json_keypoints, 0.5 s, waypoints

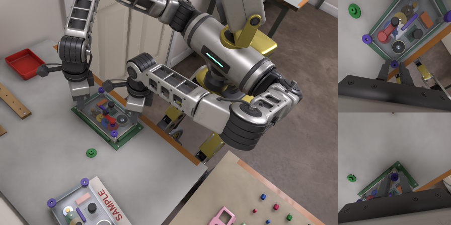R 488 -184 57, 0 0 -100, -32 -95 0, 26. L 377 -45 57, 0 0 -100, -75 -66 0, 26. Base. Camera 719 316 737, -51 -36 -78, -74 65 18
{"right": {"points": [488.1, -183.7, 176.6, 495.3, -162.3, 56.6, 480.8, -205.5, 56.6]}, "left": {"points": [377.4, -45.3, 176.8, 360.1, -60.4, 56.8, 394.7, -29.6, 56.9]}, "base": [0.0, 0.0, 0.000]}

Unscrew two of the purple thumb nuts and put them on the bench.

{"right": {"points": [487.9, -183.8, 176.9, 510.6, -182.5, 56.9, 465.2, -185.0, 56.9]}, "left": {"points": [377.0, -45.2, 177.0, 356.7, -34.5, 57.0, 397.9, -55.7, 57.1]}, "base": [-0.1, -0.1, 0.000]}
